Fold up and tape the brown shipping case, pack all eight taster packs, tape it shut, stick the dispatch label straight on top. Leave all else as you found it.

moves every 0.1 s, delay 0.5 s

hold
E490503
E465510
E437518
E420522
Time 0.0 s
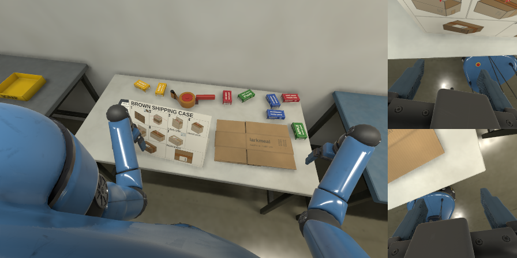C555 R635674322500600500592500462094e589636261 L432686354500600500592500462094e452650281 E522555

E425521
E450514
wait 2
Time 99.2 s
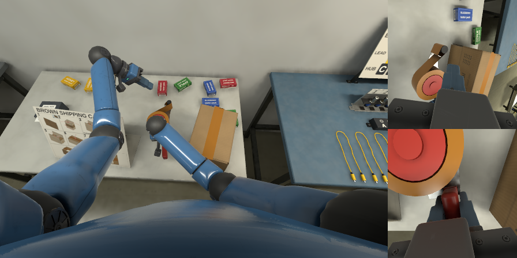C561 R468696341498597522599500511026e527639272 L455654387563577508577439481000e435623305 E500561

R501518498
R501539498
R501546499
R499544501
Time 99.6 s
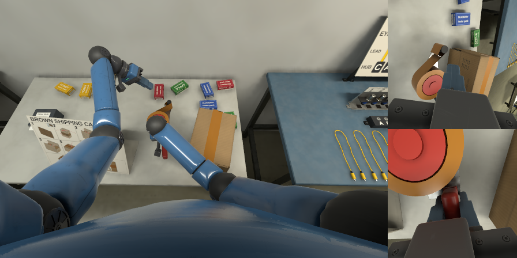C561 R468696341498597522599500511026e527639272 L455654387563577508577439481000e435624305 E500561

R499538501
R500530499
R500519499
R500512499501500501530
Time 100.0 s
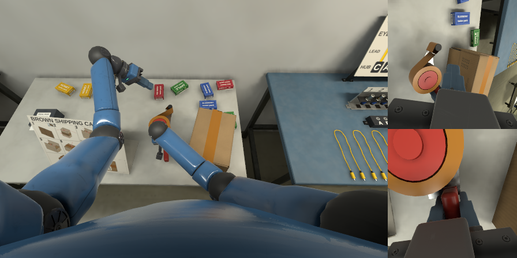C561 R468710341498597522599499511026e526639274 L455654388563577509577440480000e435624306 E500561

R500505500
hold
hold
hold
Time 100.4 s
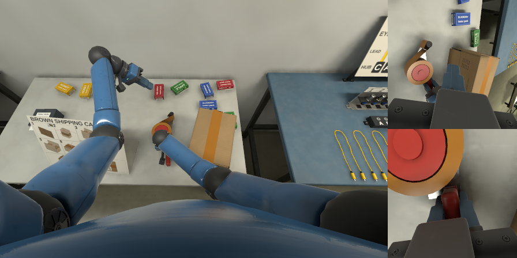C561 R468726341498597522599500511026e522636277 L455654388563577509577439480000e435624306 E500561

hold
hold
hold
hold
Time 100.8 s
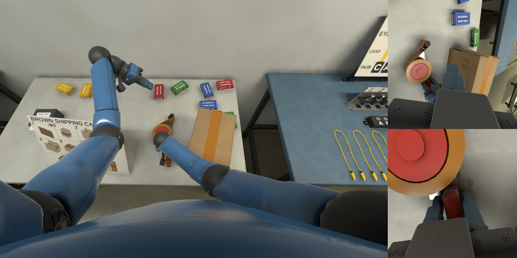C561 R468726341497597523599500511050e522635277 L455654388563577509577439480000e435624306 E500561

hold
R500500501
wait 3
R500478500 L511512487498501497500
R500456498500501501487 L523525473496503493500
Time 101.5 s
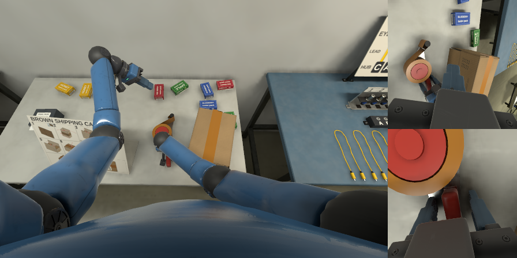C561 R468727341497597523599500511056e522635277 L455654388563577509577439480000e435624306 E500561

R502449493499501504500 L527530467495504492500
R504449487498501508475 L527528468495504492500
R506449484498501510500 L528529468494503492500
R506450482499502510463 L527530468494503492500
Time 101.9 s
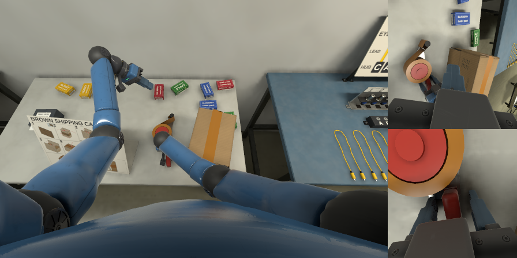C561 R468723341497597523599500511056e523637276 L457656385564576507576438481000e436625304 E500561

R506451481499502509500 L526530468495504492500
R508452481498502509478 L526529469495504491500
R515454482498502510500 L526529468494503491500
R524459483498501510492 L526529468494503492500
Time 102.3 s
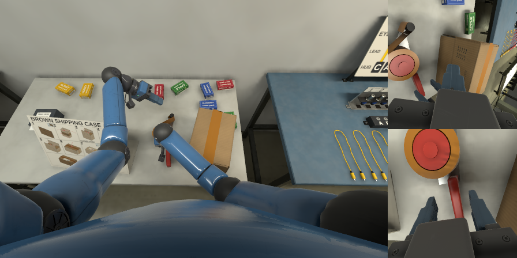C561 R469700337487597522599511509045e533643268 L469669372573568498566427482000e440634294 E500561

R534469485498501510500 L527529469495503492500
R543480488498501510500 L525527470495503493500
R548490490498502510500 L516518480497502495500
R551496492498502510500 L505506493499501498500
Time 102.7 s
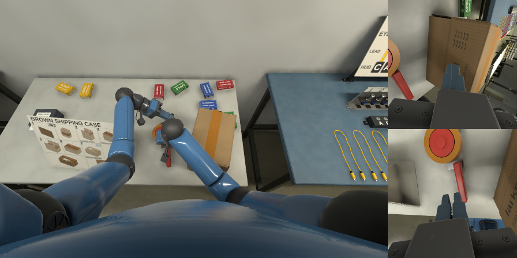C561 R474678329473594521596526506008e542647260 L481683357581557488555418486000e444639285 E500561

R551498493498501509500
R550499494499501509500
R550500494499502510500
R551499493498502510500
